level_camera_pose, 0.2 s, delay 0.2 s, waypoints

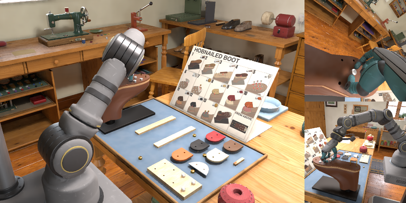R -95 432 1099, 1 100 -1, -17 1 98, 10, tips 14 23 91, 15 54 92, 5 36 59. Base. Camera 609, 0 43 90, 100 1 0
R476608525501600499483501598010t500500500i500500500m500500500 B500500500

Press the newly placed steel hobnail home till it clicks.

R476608525500600500484500599009t500501499m500501504
